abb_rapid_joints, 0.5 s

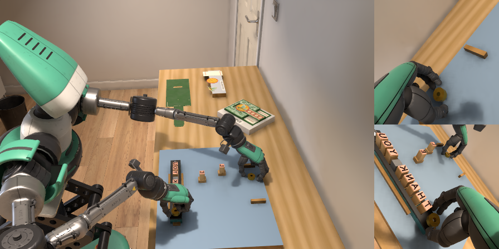R joints 136 74 -124 131 74 -50 36, 479 -187 62, 0 1 -100, 89 45 0, 33, tips 15 22 125, 24 71 126, 7 71 126, -10 40 66, -22 39 60. L joints 93 -1 -65 35 54 -59 14, 754 -15 32, 0 0 -100, -94 34 0, 39, tips 15 -20 124, 24 -74 125, 6 -73 125, -10 -40 66, -21 -39 60. Torso joints 151. Base. Camera 511 -934 899, 2 83 -56, 100 -4 -3
T_ROB_R: MoveAbsJ [136.2,74.0,-123.7,130.7,74.1,-50.1,35.9], vmax, fine, tool0;
T_ROB_R: g_MoveTo 33.5;
T_ROB_R: Set_thumb [15.4,22.4,124.5];
T_ROB_R: Set_index [24.1,70.8,125.5];
T_ROB_R: Set_middle [6.8,70.8,125.6];
T_ROB_R: Set_ring [-9.9,40.1,66.1];
T_ROB_R: Set_little [-21.5,38.7,59.9];
T_ROB_L: MoveAbsJ [93.2,-1.2,-64.5,34.9,53.7,-58.7,14.3], vmax, fine, tool0;
T_ROB_L: g_MoveTo 39.0;
T_ROB_L: Set_thumb [15.2,-19.6,124.1];
T_ROB_L: Set_index [23.7,-73.6,125.3];
T_ROB_L: Set_middle [6.0,-73.5,125.2];
T_ROB_L: Set_ring [-9.9,-40.3,66.2];
T_ROB_L: Set_little [-21.5,-38.9,59.6];
Set_torso [151.1];
Set_base [0.0,0.0,0.0];

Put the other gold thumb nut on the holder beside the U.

T_ROB_R: MoveAbsJ [136.1,73.9,-123.7,130.6,74.1,-50.1,35.9], vmax, fine, tool0;
T_ROB_R: Set_thumb [15.4,22.5,124.5];
T_ROB_R: Set_index [24.1,70.9,125.5];
T_ROB_R: Set_middle [6.7,70.9,125.5];
T_ROB_R: Set_little [-21.3,38.7,60.0];
T_ROB_L: MoveAbsJ [93.2,-1.4,-64.5,34.6,53.8,-58.6,14.1], vmax, fine, tool0;
T_ROB_L: g_MoveTo 24.4;
T_ROB_L: Set_thumb [15.2,-26.7,124.2];
T_ROB_L: Set_index [23.7,-65.2,125.4];
T_ROB_L: Set_middle [5.9,-64.3,125.2];
T_ROB_L: Set_ring [-9.8,-40.4,66.7];
T_ROB_L: Set_little [-21.3,-38.9,60.1];
Set_base [0.1,0.0,0.0];
